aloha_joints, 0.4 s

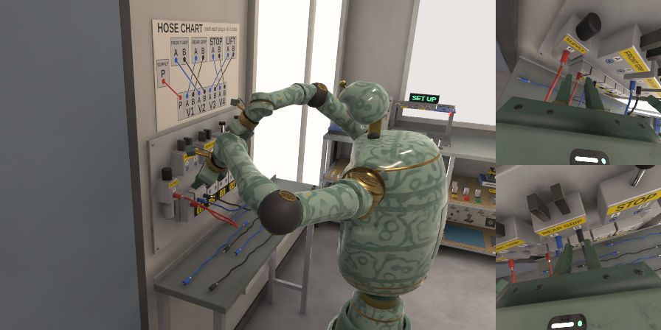R joints 136 0 -105 79 -118 92 -123, 578 46 375, 64 -3 -77, -8 -100 -3, 24. L joints 121 72 -94 118 -116 67 -130, 552 280 325, 68 -30 -67, 9 -87 48, 24. Torso joints 282. Base. Camera -47 1267 773, 38 -87 -32, -91 -41 3
[2.111, 1.250, -1.648, 2.056, -2.016, 1.169, -2.276, 0.22, 2.378, 0.008, -1.826, 1.382, -2.058, 1.598, -2.147, 0.22, 0.282, 0.000, 0.000, 0.000]

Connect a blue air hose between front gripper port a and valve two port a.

[2.114, 1.360, -1.749, 2.030, -2.168, 1.217, -2.231, 0.22, 2.357, 0.183, -1.904, 1.603, -2.147, 1.683, -1.891, 0.22, 0.282, 0.000, 0.000, 0.000]
